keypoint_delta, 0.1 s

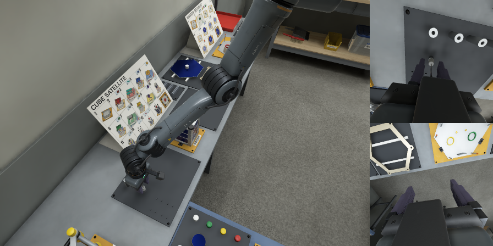R 421 584 1238, 0 100 0, 43 0 90, 94. L -165 813 363, 0 100 1, 43 0 90, 34. Base. Camera 862, 0 76 65, 100 0 0

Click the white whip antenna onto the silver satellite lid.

R500500500 L500518500500500500500500500 B500500500
